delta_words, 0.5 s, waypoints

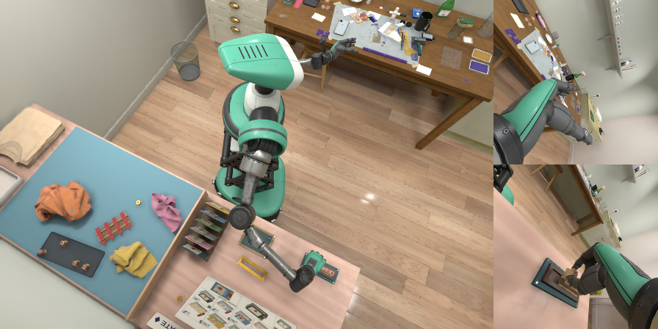R 296 1312 101, 34 94 -6, 47 -12 87, 4, tips 15 33 124, 16 60 125, 6 45 63, -10 43 56, -22 42 51. L 556 1061 1148, 98 -18 -9, -13 -27 -95, 96, tips 15 12 123, 21 -106 124, 4 -106 125, -13 -107 122, -28 -104 102. Base. Camera 1390, -1 91 41, 100 1 0

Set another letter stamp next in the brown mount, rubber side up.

R left 2 down 23 near 1 ccw 3 close 4t502516495i502485495m500499500r500499500l501499501 L right 0 B500500500
